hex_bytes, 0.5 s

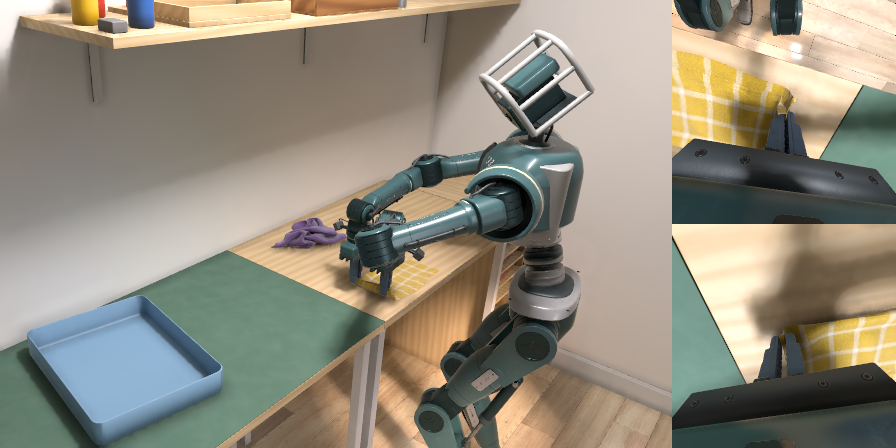R 112 911 1638, 1 100 1, 58 -2 81, 8. L 194 912 1577, 0 100 1, -57 1 -82, 2. Base. Camera 1723, 3 41 91, 100 -6 0

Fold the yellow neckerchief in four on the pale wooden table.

7F98467468307FE801FFF8037C37427DA810804FFF7FF7FC7FE
